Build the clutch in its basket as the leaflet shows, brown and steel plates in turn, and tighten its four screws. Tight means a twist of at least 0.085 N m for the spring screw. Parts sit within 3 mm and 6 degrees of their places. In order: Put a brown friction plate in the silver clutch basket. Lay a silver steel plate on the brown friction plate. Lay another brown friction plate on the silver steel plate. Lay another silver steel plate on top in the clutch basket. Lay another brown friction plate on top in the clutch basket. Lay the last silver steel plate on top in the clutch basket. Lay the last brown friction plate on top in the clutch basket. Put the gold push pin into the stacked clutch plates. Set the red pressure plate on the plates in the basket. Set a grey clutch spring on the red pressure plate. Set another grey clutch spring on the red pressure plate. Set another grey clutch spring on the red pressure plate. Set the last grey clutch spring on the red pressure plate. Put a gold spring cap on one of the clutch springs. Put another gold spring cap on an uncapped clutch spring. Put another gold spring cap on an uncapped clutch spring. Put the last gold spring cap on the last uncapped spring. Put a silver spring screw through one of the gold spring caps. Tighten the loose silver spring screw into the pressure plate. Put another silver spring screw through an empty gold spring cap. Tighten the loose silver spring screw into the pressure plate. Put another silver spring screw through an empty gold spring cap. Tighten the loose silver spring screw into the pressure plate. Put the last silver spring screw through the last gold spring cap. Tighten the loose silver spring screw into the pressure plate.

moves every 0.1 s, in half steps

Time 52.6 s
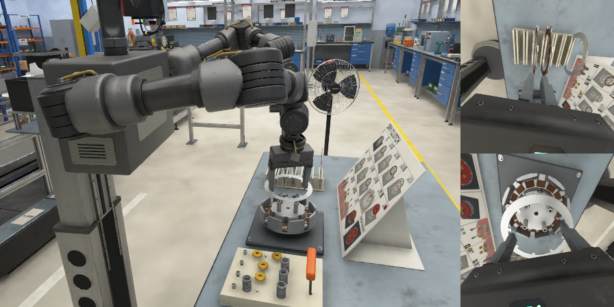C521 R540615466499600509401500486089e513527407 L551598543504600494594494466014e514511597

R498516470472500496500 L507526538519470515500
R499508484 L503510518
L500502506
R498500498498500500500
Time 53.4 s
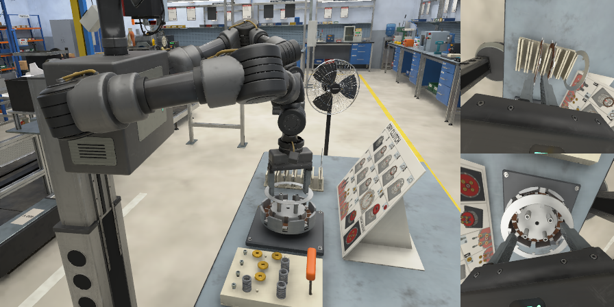C521 R540616464500600500401500486089e514526413 L552600546500600500597500475014e517512593

hold
hold
hold
R500504498 L498506498500498500500
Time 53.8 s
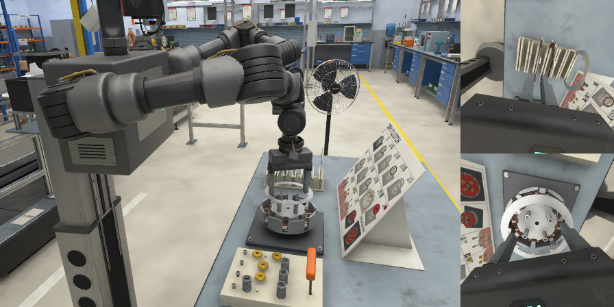C521 R540616464500600500401500486089e514525413 L552600546500600500597500475014e516512593

R500512498500502500500 L498514496
R500526498 L498526496
R500536498 L498536498
R500540500 L500542500
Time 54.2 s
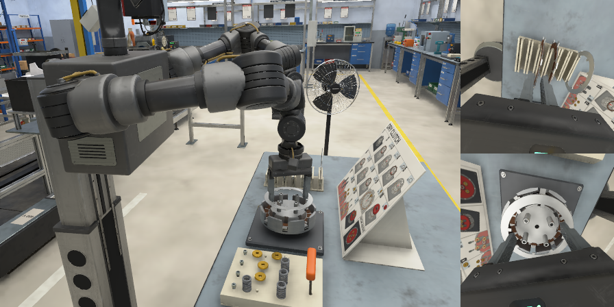C521 R540621463500600500401499487089e514529413 L551605546500600500597500476014e518515592

R500540500 L500542500
R500530502 L500532500
R500522500 L498522500
L500510500500500500500
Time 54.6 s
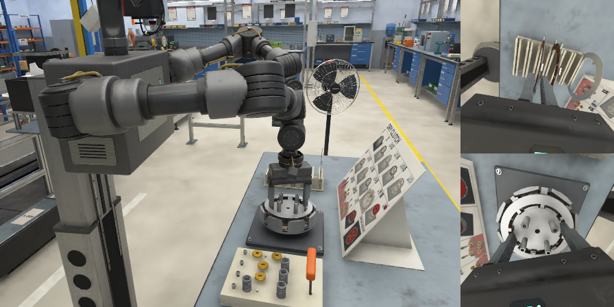C521 R540627463499600500401499487089e515533414 L551611546500600500597500476014e519519592

R498504498500500500490 L500504500500500500486
R500498498500500500490
R500498500500500500490
R500498500500500500495
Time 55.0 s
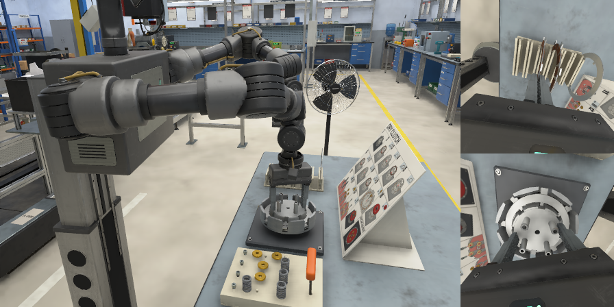C521 R540627463499600500401499487079e515533414 L551612546500600500597500476003e519519592

hold
hold
hold
hold
L498498498
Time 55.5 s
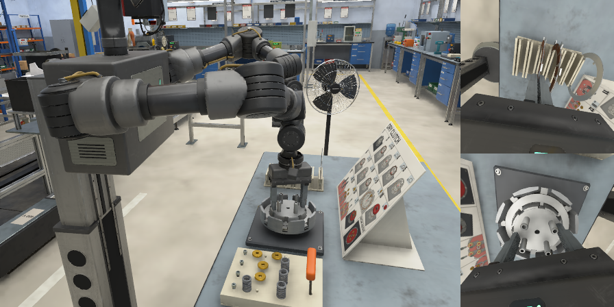C521 R540627463499600500401499487074e515533414 L551612546500600500597500476002e519519592

R500490500 L498488496
R500478500 L497472492
R500452502504500500500e495460490 L495446484
R498430506512500501500e492450473 L492424475
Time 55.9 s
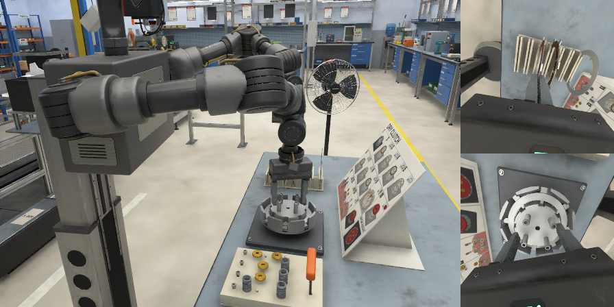C521 R540622464499600501401500487074e514531413 L551605544500600500597500476002e519516592

R501410514524500502500e490452447 L489414455e494432468
R502406522536500505500e488470427 L483420435e498424450
R506412528549500508500e487488413 L479432405e509432429
R508422529555500510500 L473446382e518452414
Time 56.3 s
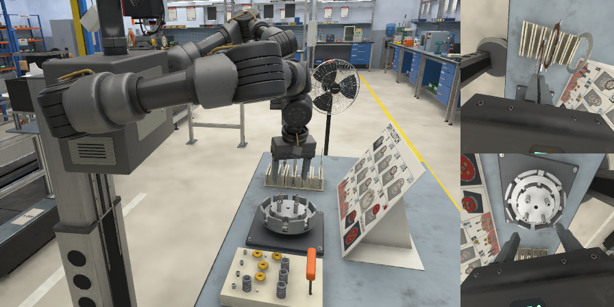C521 R541605468496597525401500487074e512523402 L547591531500600500597500476002e518504584

R509428533559500510500 L470454368e521462404
R509430533557498508500 L468460370498504500500e517468406
R506432532555500508500 L470468390491516493500e509478437
R506434530551500506500 L473476414483530485500e501488480
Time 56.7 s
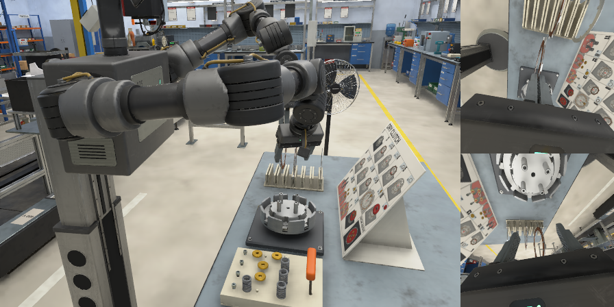C521 R543592474492581558401500486074e509528386 L542584508503600498595497470002e521498567

R504450524540500505500 L480490447472548476500e495512538
R503466518526500504500 L486500473464562471500e490536583
R503484510514500503500 L491508491459570467500
L496510494459572465500
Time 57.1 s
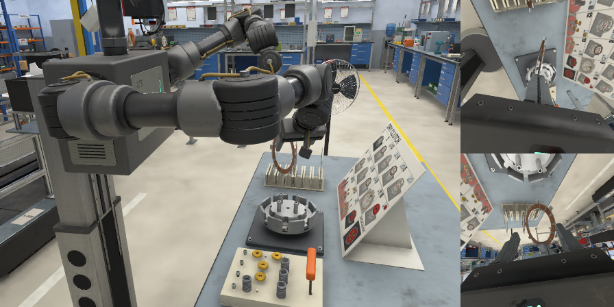C521 R543586477490571570401500486074e508533380 L539584502515595472574470440002e520502578

R500500502 L497512492459570463500
L501514488459570463500
L503514488461570465500
L507514489463564467500
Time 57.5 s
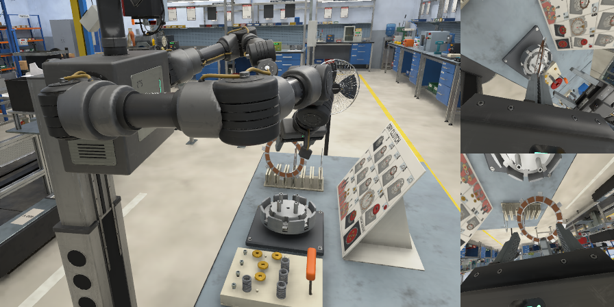C521 R543586476490570570401500486074e507534380 L539587500515580442532441426002e515518598

L510512493470550472500
L508510495481534481500
L504504498489518491500
hold
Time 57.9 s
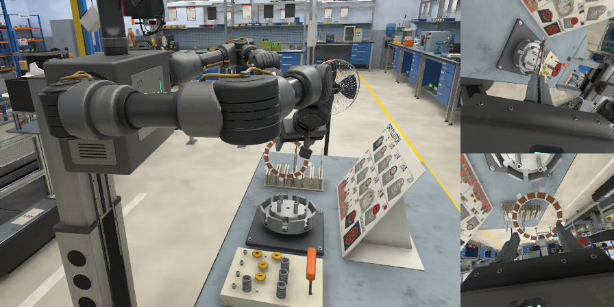C521 R543586477490570570401500486074e507534380 L540588499510571430510429430002e512528605

hold
hold
hold
hold
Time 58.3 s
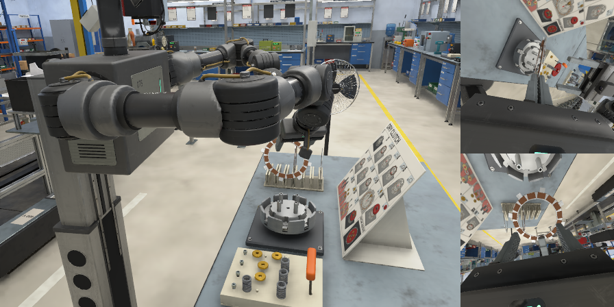C521 R543586477490570570401500486074e507534380 L540588499510571430510429430002e512529606

hold
R498508506
R497518516
R495536535
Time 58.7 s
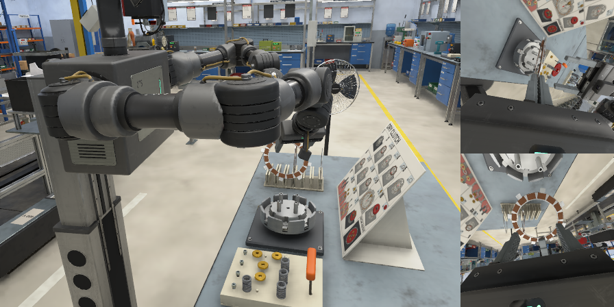C521 R543588478490570570401500486074e508535381 L540588499510571430510429430002e512529606

R494548549
R490554553500498502500
R492550549
R495536535
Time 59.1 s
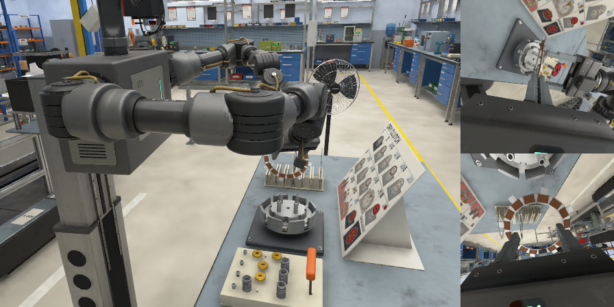C521 R542597488489570570401499485074e511541388 L540588499510571430511429430002e512529606

R496520520
hold
R498502502500500500518
hold
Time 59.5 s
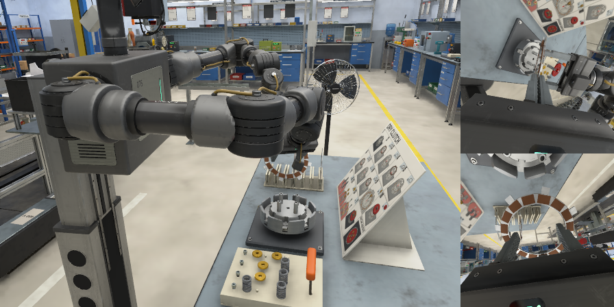C521 R541599490489570570401499485081e511543390 L540588499510571430510429430002e512529606

hold
hold
L500500500500500498514
L500500498500500498511e500492498
hold
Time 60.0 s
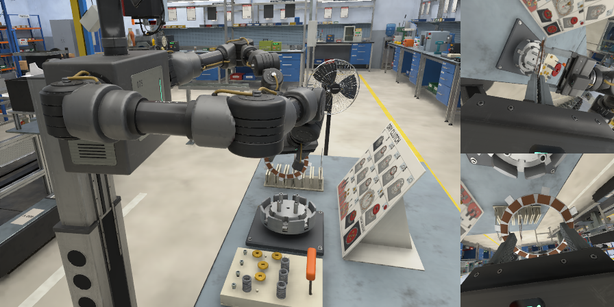C521 R542599490489570570401499485089e511543390 L540588499510571430510429430011e512529606

L498498500500500500500
hold
L499490508
L499484518
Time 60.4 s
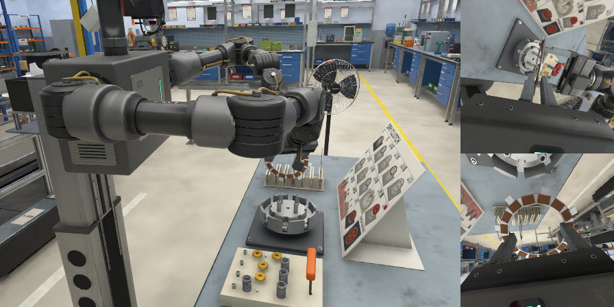C521 R542599490489570570401499485089e511543390 L540588499510571430510429430013e512528606

L505474536504494504500
R498500498 L516474551509484509500
R499504492494500498500 L541486561517468517500
R499512482486500497500 L563506565526454524500
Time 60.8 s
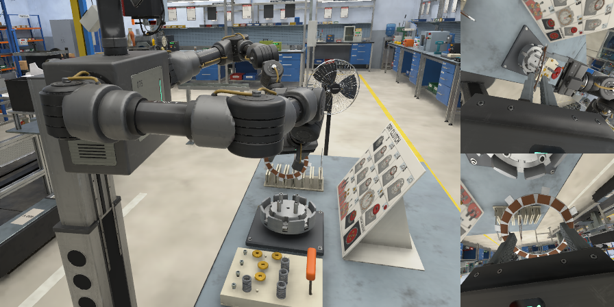C521 R541599489489571570401499485089e511543390 L543584508513575435520433428013e508524609

R500522468471500494500 L579524564532444528500
R499534454459500493500 L585532562534438532500
R498538444451500492500 L587534564536436531500e545460428
R496540442449500492500 L585534566536436531500e548462418
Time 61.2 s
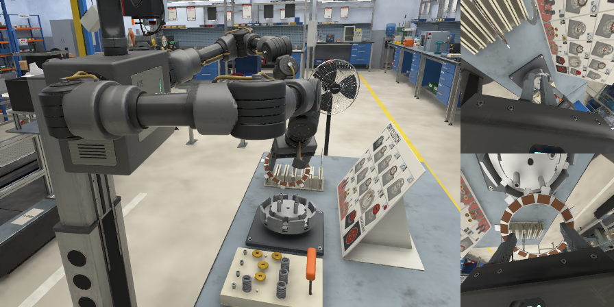C521 R541605482492585552401500485089e512536394 L559589519517589458558456432013e513518600

R495540438447500492500 L585536566538436531500
R497540438445500492500 L583542566536436531500
R499536438447500492500 L579550562536438531500
R500532442449502492500e503470568 L573556559534442528500
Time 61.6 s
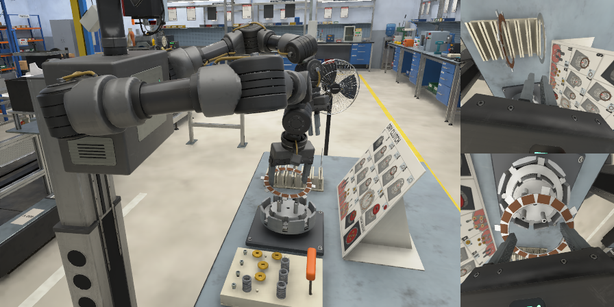C521 R540612470497598520401500486089e513528405 L574596532509598485588485455013e523515582

R499524456461500493500e500476554 L553546542526456520500
R498516470474500496500 L534528528517470513500
R497508484486500497500 L515512515511484507500
L506502506
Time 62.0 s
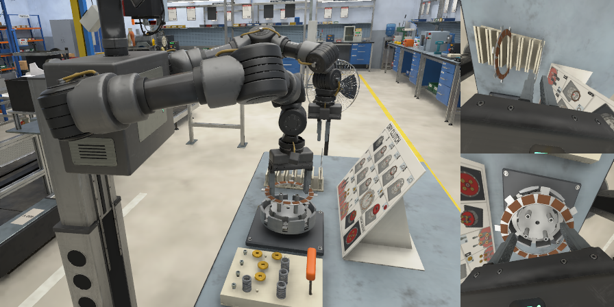C521 R540616464500600501401500486089e514525413 L582602538500600499597500475013e529519567

hold
hold
hold
R500504502 L502508502
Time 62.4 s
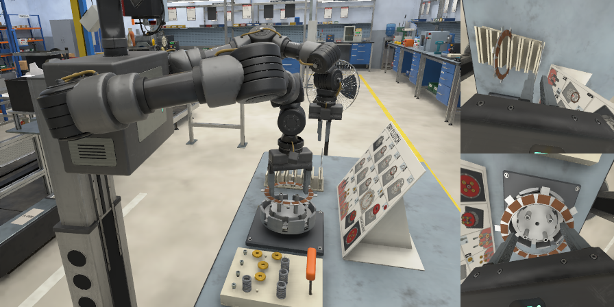C521 R540616463500600500401500486089e514525413 L582602538500600500597500476013e530519566

R498512502 L502514502
R498524502500498500500 L502528502
R498536500 L502536500
R498542500 L500544500
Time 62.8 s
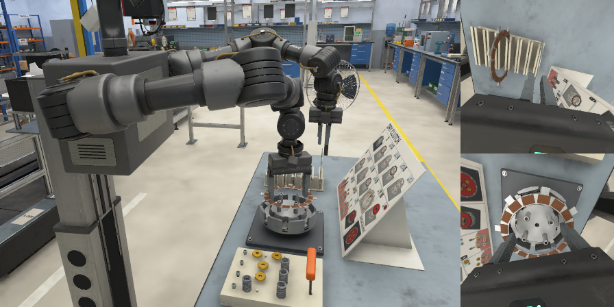C521 R540620464500600500401500485089e514528414 L583607538500600500597500476013e530522566

R500540500 L500542500
R500532500 L498534500
R500522500 L498522500
hold
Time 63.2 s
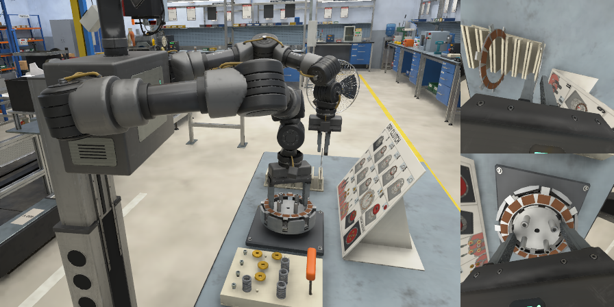C521 R540627464500600500401500485089e515533414 L583613538500600500597500476013e531526566

R498502500500500500490 L500504500500502500486
R500498500500500500490
R500498500500500500490
hold
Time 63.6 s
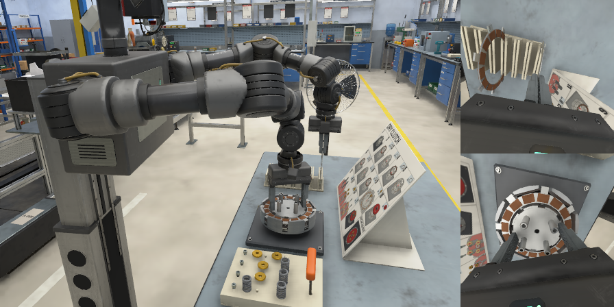C521 R540627464500600500401500485079e515533414 L583614538500600500597500475002e531526566

R498500500500500500496
hold
hold
R500500498
R500498498 L500496498
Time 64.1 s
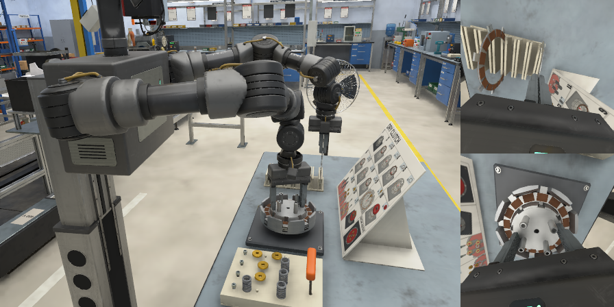C521 R540627464500600500401500485075e515533414 L583614538500600500597500475001e531526566

R500490500 L498486496
R500478500502500500500 L497472492
R500454502506500500500 L495446484
R500430504512500501500 L492424475e491446487
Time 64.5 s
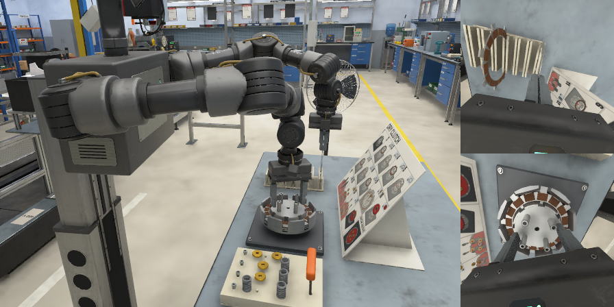C521 R540624464500600501401500485075e514531413 L583610537500600500597500475001e531524565

R503410514524500504500 L489414455e488430473
R503406520537500507500 L483418435e489434461
R504412528547500509500 L477432405500500500500e494446444
R506422532553500508500 L473444384e495452428
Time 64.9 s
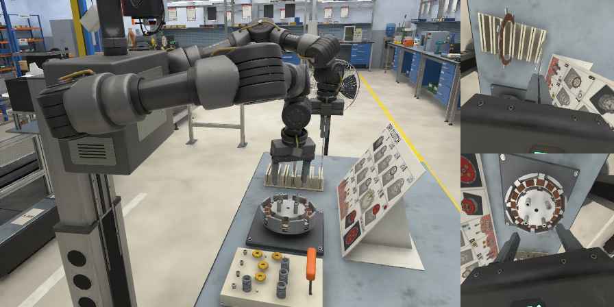C521 R541607468497598521401500485075e512524401 L580594526500600500597500475001e529512559

R509428533557500510500 L468456370e494460418
R508428531559500510500 L464460370498504498500e492468424
R508430529555500510500 L454466391491514493500
R506434528551502508500 L444474420483528485500
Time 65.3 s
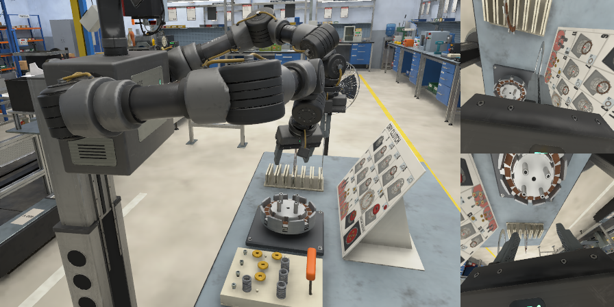C521 R542593473492583555401500485075e509529386 L573587502502600498596498472001e527505546

R506450526538502505500 L435486463474546476500
R503466520526500504500 L427496489466562470500
R501484514 L422502506459570467500
L422504508459572465500
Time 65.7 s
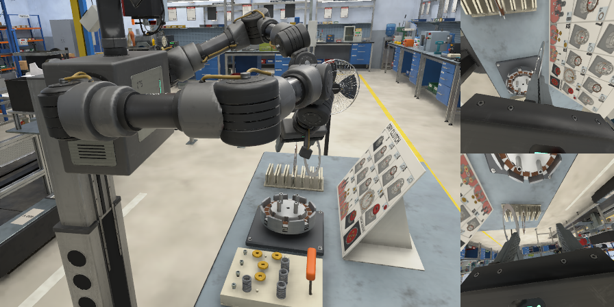C521 R543586477490571569401500486075e508534381 L560586497515596476578474443001e524505569

R500500502502500500500 L426506506459572465500
R500500498 L430508503459572465500
L436510503459570465500
L442512504463566467500
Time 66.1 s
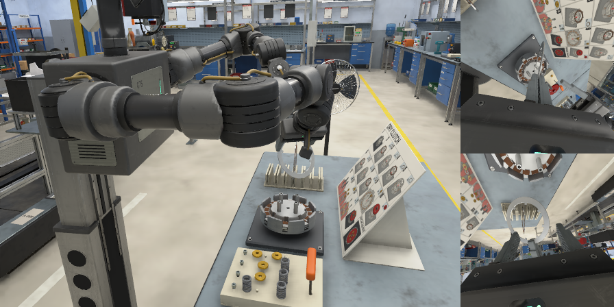C521 R543586477490571570401500486075e508535380 L547587498516582445538444427001e517518594

L456508505470552474500
L472504502479536482500
L486502499489518491500
hold
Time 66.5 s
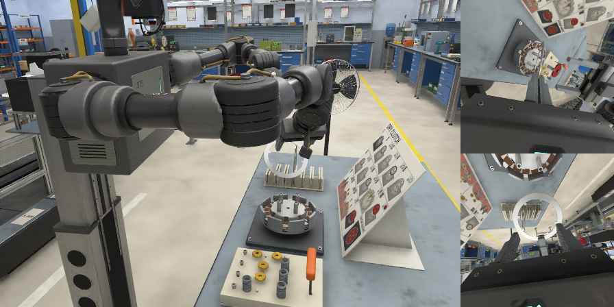C521 R543586477490571570401500486075e508535380 L540588499510571430510430430001e512527605

hold
hold
L500500502498500500500
hold
